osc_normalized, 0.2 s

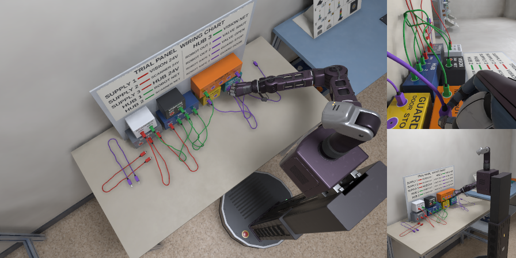R 539 -66 160, 74 21 -64, -1 95 31, 3, tips 13 29 104, 13 50 105, 6 38 53, -9 35 47, -18 35 43. Base. Camera 80 473 1322, 32 -22 -92, -58 -81 -1

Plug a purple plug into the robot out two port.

[0.023, 0.004, -0.045, 0.001, 0.002, -0.007, 1.00, 0.000, 0.000, 0.000, 0.000, 0.000, 0.000, 0.000, 0.000, 0.000, 0.000, 0.000, 0.000, 0.000, 0.000, 0.000, 0.000, 0.000, 0.000]
